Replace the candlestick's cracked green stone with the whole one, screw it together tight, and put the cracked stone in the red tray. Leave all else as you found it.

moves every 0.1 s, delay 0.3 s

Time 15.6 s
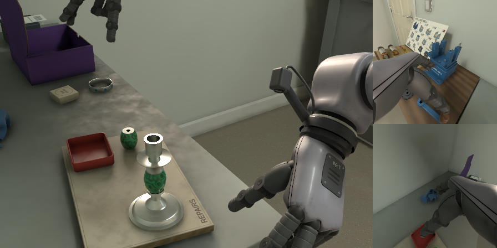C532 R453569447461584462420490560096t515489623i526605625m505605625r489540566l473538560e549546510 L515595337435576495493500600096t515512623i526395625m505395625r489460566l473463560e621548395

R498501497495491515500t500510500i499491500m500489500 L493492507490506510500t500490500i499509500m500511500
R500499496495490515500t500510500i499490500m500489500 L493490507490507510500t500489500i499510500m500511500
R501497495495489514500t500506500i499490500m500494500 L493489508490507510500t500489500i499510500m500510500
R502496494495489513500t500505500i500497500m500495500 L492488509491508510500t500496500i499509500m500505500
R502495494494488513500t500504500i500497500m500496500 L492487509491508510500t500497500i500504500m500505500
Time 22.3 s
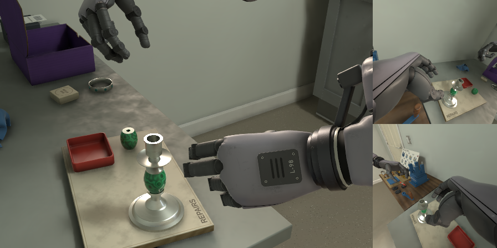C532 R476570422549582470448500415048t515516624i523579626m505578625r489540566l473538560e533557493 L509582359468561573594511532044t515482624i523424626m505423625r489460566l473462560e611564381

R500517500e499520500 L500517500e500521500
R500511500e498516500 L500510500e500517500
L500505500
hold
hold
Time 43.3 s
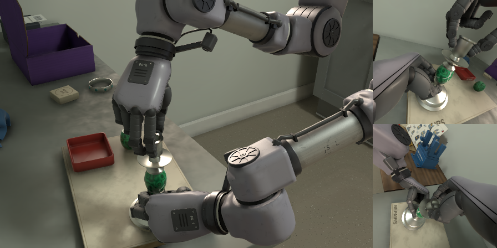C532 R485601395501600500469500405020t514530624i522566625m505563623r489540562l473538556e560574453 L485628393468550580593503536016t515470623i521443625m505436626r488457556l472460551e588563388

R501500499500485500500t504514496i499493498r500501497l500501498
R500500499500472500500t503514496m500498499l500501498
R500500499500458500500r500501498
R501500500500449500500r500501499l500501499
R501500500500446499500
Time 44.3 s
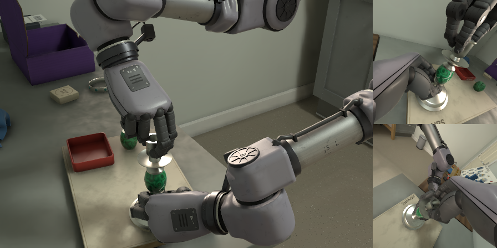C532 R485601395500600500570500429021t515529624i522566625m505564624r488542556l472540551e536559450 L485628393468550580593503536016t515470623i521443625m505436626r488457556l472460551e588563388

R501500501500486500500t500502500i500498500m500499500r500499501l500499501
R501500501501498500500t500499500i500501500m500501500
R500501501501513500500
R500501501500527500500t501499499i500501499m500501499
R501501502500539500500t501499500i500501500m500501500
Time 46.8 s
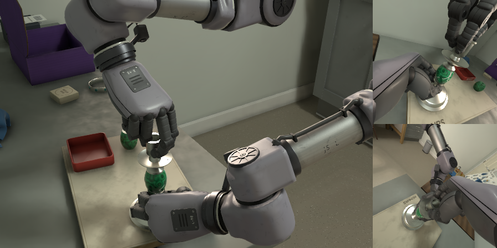C532 R485601395500600500571500429020t515530624i522566625m505563624r488541557l473538553e535556448 L485628394468550580593503536016t515470623i521442625m505436626r488457556l472460551e588563388

R501500501501492500500t500500499i500501500m500500499r500499501
R500501501501507500500t500500499
R500501501500521500500t500500499i500501500m500501500
R501502502500535500500t500499500i500501500
R501501501500546500500t500498501i500502500m500502500
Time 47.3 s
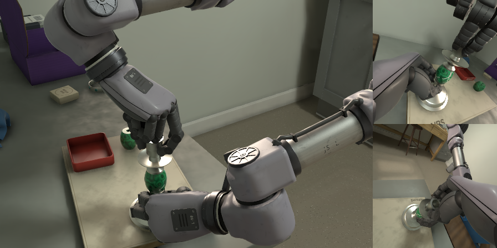C532 R485601395500600500596500471022t515528624i522567625m505564624r488542556l473539553e526537439 L485628394468550580593503536016t515470623i521443625m505436626r488457556l472460551e588563388

R501501501500552500500t501494501i501506500m500506500r500500502l500499501
R501501501500554500500t501497501i500502500m500504501r500499507l500499506
R501501500499555500500t500503500i500495500m500497501r500499509l500499506
R501501500499554500500t500506500i500495500m500497501
R501501501499546500500i500495500m500496500
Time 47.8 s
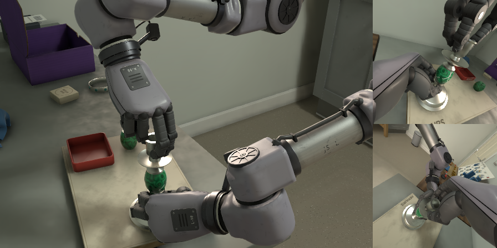C532 R485601395500600501549501413032t515524624i523572625m505569624r488541558l473538554e538560451 L485628394468550580593503536016t515470623i521443625m505436626r488457556l472460551e588563388

R501500500499530500500i500499500m500499500
R500500500500517500500t501510497i500495498m500496498r500500498l500500499
R501500500500509500500t502518495i499492498m500493497r500500497l500500497
R501500500500504501500t503519494i499492498m500493497r500500497
Ri499491498r500500497l500500498
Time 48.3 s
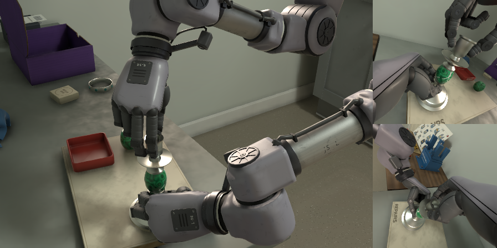C532 R485601395501600500474500403024t514527625i522567625m505565625r489540566l473537559e557573453 L485628394468550580593503536016t515470623i521443625m505436626r488457556l472460551e588563388

R501500499500501500500r500500497l500500498
Rt503516495i499492497m500495498r500500497l500500498
Rt503514496i499493498m500496499r500500497l500500498
R501500499500493500500t503513496m500497499r500501497l500501498
R501500499500483500500r500501497l500501498
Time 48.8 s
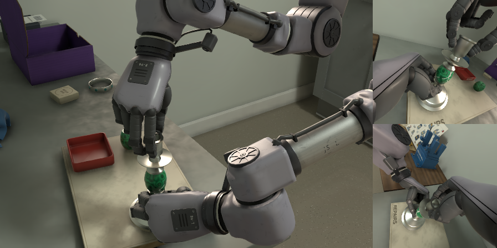C532 R485601395500600500469500405020t514530624i522566625m505563624r489540562l473538556e560574453 L485628394468550580593503536016t515470623i521443625m505436626r488457556l472460551e588563388

R501500499500469500500l500501498
R501500499500456500500r500501498
R500500500500448499500l500501499
R501500500500445499500 Lt505473490i499517493m500510498
R501500500500447499500
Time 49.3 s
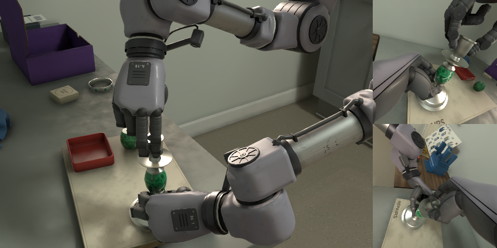C532 R485601395499600500501500400021t514529624i522566625m505563624r488541557l473539552e553572454 L485628394468550580593503536016t515470623i521443625m505436626r488457556l472460551e588563388

R501500501500450499500
R501500501500456500500
R501500501500465500500t502516496i499490498m500494498r500501500l500501499
R501500501500478500500t501509498i500495499m500497499
R501500502500488500500t500501500i500499500m500499500r500499500l500499500
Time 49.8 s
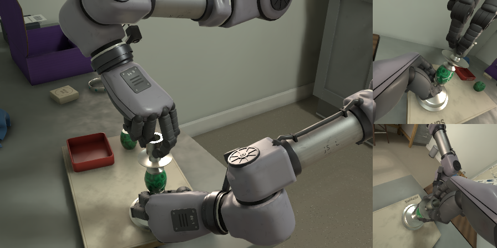C532 R485601395500600500578500438020t514529624i522566625m505563624r488542556l472539551e533553447 L485628393468550580593503536015t515470624i521444625m505436626r488457556l472460551e588563388

R500500502501501500500t500499500i500501500m500501500r500499500l500499501
R500501501501516500500
R500501501501530500500t501499499i500501499m500501499
R501501501500542500500
R501501501500550500500t500495500i500504500m500505500
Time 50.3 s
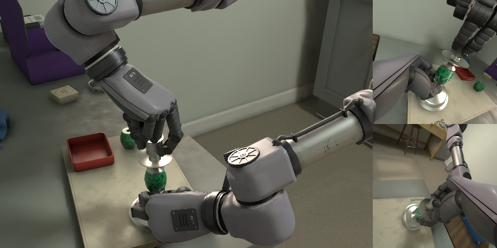C532 R485601395500600500595500469023t514528624i522567626m505564625r488542556l472539551e527538440 L485628393468550580593503536015t515470624i521444625m505437626r488457556l472460551e588563388

R502502502500554500500t500494501i501506501m500507501r500499504l500499503
R501501501499554500500t500500501i500499500m500499501r500498510l501498508
R501501500499555500500t501505501i500495500m500497501r500499509
R501501500499551500500m500496500
R502500500499536500500t500504500i500496500m500497500
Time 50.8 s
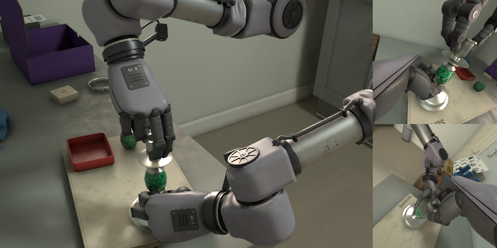C532 R485601395500600501538501408034t514523624i523573626m505570625r488541558l473538553e540563452 L485628393468550580593503536016t515471624i521443625m505437626r488457556l472460551e588563388

R501500500499522501500t501504499i500499500m500499500
R500500500500512501500t501511497i500497499m500496499r500500498l500501498
R501500500500503500500t502517495i500494498m500494497r500500497l500500497
R501500500500490500500r500500497
R501500499500476500500i499493498m500495498r500500497l500500498
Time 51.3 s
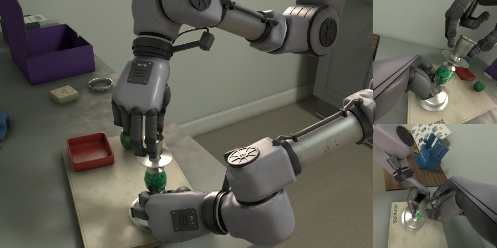C532 R485601395500600500472500404024t514527625i522567625m505565625r489540566l473537559e558573453 L485628393468550580593503536015t515470624i521443625m505437626r488457556l472460551e588563388

R501500499500461500500t503516495i499492498m500494498r500500497l500500498
R501500499500451500500t503517495r500500497l500500498
R501499500500447499500r500501497l500500498
R501499500500447499500
R500500500500449499500t502515496m500496499r500501498l500501498
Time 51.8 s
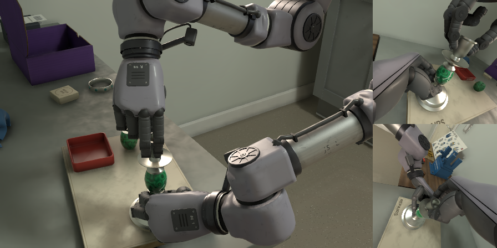C532 R485601395499600501504501400020t514529624i522566625m505563624r489540561l473538556e551571454 L485628393468550580593503536016t515471624i521444625m505437626r488457556l472460551e588563388

R501500501500451499500t502514496i499493498r500501498
R501500501500462500500t501513497l500501498
R501500501500474500500t501509498i500495499m500497499
R501500502500484500500t500503500i500498500m500499500l500500501
Rt501500500i500501500m500500499r500499501
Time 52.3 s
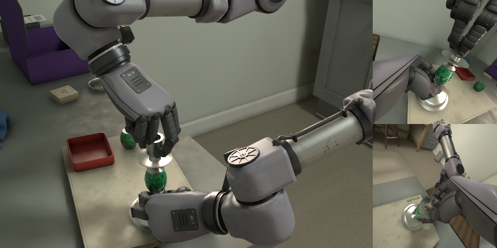C532 R485601395500600500588500453020t515530624i522567625m505563625r488542557l473538552e531549445 L485628393468550580593503536015t515471624i521444625m505437626r488457556l472460551e588563388

R500501501501510500500t501500500m500500499
R500501501501525500500t501500500i500501500m500501500r500500501
R501501502500537500500t500499499i500501500m500501500
R501501501500546500500t500497499i500503500m500503500
R501502501500552500500t500492499i501506500m500507500r500499502l500499502
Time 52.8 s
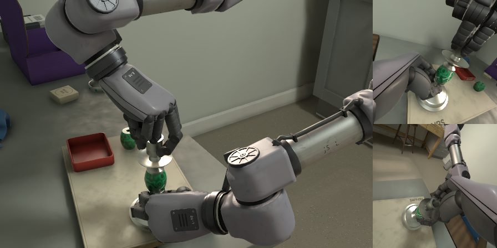C532 R485601395500600500594500465023t515528625i522568625m505565625r488541557l473539553e527540441 L485628393468550580593503536016t515471624i521444625m505437626r488457556l472460551e588563388

R501501500499554500500t501500500i500499500m500500501r500498509l500499506
R502501500499555500500t500504501i500495500m500496501r500499508
R502500500499554500500t500504501i500495500m500495500r500500505l500500504
R501500501499542500500t500504500i500495500
R501500501499528500500t501504499i500499500m500498499
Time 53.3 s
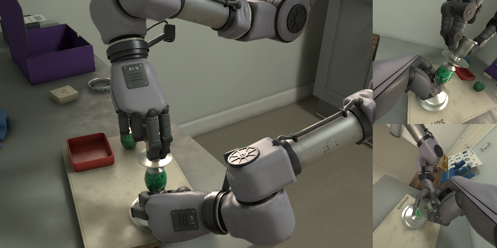C532 R485601395500600500527501404031t515524624i523571625m505568625r489540563l473537557e543566453 L485628394468550580593503536016t515471624i521443625m505437626r488457556l472460551e588563388

R500500500500516500500t502511497i500496499m500495498r500500498l500500498
R501500500500508500500t502517495i499493498m500493497r500500497
Rt502517495r500500497l500500497
R501500499t502517495i499491498m500493498r500500497
Rr500500497l500500498
